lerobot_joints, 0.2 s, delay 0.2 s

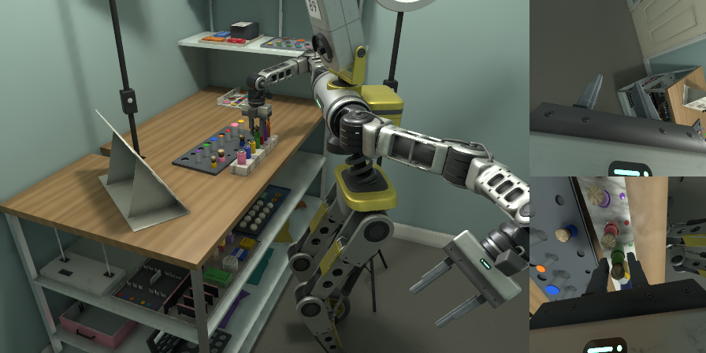R joints 98 95 -106 131 -96 84 -27, 288 -366 909, 0 0 -100, -89 45 0, 31. L joints 85 129 -74 50 128 -88 -37, 63 757 1089, 71 4 -70, 45 -80 41, 50. Torso joints 404. Base. Camera 360 1239 1606, -6 -87 -49, -100 7 0
{"right_j1.pos": 97.5, "right_j2.pos": 94.6, "right_j3.pos": -106.4, "right_j4.pos": 130.8, "right_j5.pos": -96.4, "right_j6.pos": 83.6, "right_j7.pos": -26.6, "right_grip.pos": 28, "left_j1.pos": 84.6, "left_j2.pos": 128.7, "left_j3.pos": -73.5, "left_j4.pos": 49.7, "left_j5.pos": 128.4, "left_j6.pos": -88.0, "left_j7.pos": -36.9, "left_grip.pos": 46, "t1.pos": 404.1, "forward.pos": 0.0, "left.pos": 0.0, "turn_left.pos": 0.0}

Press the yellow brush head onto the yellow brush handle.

{"right_j1.pos": 100.8, "right_j2.pos": 94.1, "right_j3.pos": -100.5, "right_j4.pos": 130.9, "right_j5.pos": -90.5, "right_j6.pos": 90.6, "right_j7.pos": -26.4, "right_grip.pos": 28, "left_j1.pos": 84.6, "left_j2.pos": 128.7, "left_j3.pos": -73.5, "left_j4.pos": 49.7, "left_j5.pos": 128.4, "left_j6.pos": -88.0, "left_j7.pos": -36.9, "left_grip.pos": 46, "t1.pos": 404.1, "forward.pos": 0.0, "left.pos": 0.0, "turn_left.pos": 0.0}
